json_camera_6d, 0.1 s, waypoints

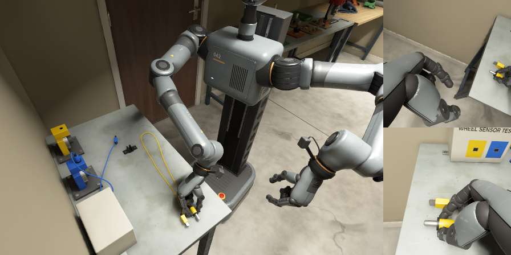R 7 290 791, 20 94 29, -96 25 -14, 3, tips 16 32 123, 25 59 125, 6 44 67, -13 40 59. L 240 181 659, -46 21 86, 17 -93 32, 19, tips 17 -22 124, 26 -71 125, 6 -44 75, -13 -40 67. Base. Camera 769, 5 -72 -69
{"right": {"position": [0.007, 0.290, 0.791], "rotation": [0.199, 0.250, -0.948, -0.959, 0.249, -0.136], "gripper": 0.003, "thumb": [0.016, 0.032, 0.123], "index": [0.025, 0.059, 0.125], "middle": [0.006, 0.044, 0.067], "ring": [-0.013, 0.040, 0.059]}, "left": {"position": [0.240, 0.181, 0.659], "rotation": [-0.871, -0.295, -0.394, 0.172, -0.932, 0.318], "gripper": 0.019, "thumb": [0.017, -0.022, 0.124], "index": [0.026, -0.071, 0.125], "middle": [0.006, -0.044, 0.075], "ring": [-0.013, -0.040, 0.067]}, "base": [0.000, 0.000, 0.000]}

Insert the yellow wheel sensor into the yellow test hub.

{"right": {"position": [0.007, 0.290, 0.791], "rotation": [0.199, 0.250, -0.948, -0.959, 0.249, -0.136], "gripper": 0.000, "thumb": [0.018, 0.040, 0.121], "index": [0.025, 0.052, 0.123], "middle": [0.006, 0.044, 0.065], "ring": [-0.013, 0.041, 0.058]}, "left": {"position": [0.239, 0.181, 0.659], "rotation": [-0.867, -0.293, -0.403, 0.168, -0.933, 0.317], "gripper": 0.020, "thumb": [0.017, -0.022, 0.123], "index": [0.026, -0.071, 0.125], "middle": [0.006, -0.044, 0.073], "ring": [-0.013, -0.041, 0.065]}, "base": [0.000, 0.000, -0.001]}
